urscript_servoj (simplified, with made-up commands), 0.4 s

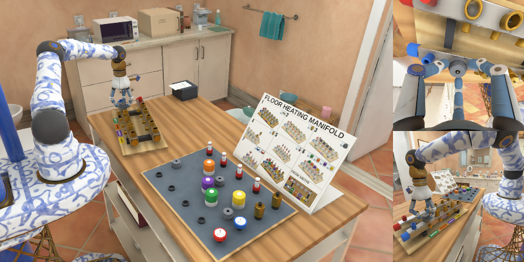R joints -79 62 -61 77 55 73 135, 444 405 107, -1 1 -100, -50 -87 0, 43, tips 0 -29 146, 25 15 146, -26 15 146. Torso joints 593. Base. Camera -25 -960 801, 47 71 -52, 84 -55 1
servoj([-1.3747, 1.0794, -1.0719, 1.3430, 0.9644, 1.2726, 2.3485])
rq_move(178)
set_thumb([0.000, -0.029, 0.146])
set_index([0.025, 0.015, 0.146])
set_middle([-0.026, 0.015, 0.146])
set_torso([0.593])
set_base([0.000, 0.000, 0.0000])

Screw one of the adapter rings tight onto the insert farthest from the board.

servoj([-1.3282, 1.0042, -0.9401, 1.3443, 0.8352, 1.2036, 1.5518])
set_base([0.000, 0.000, -0.0002])
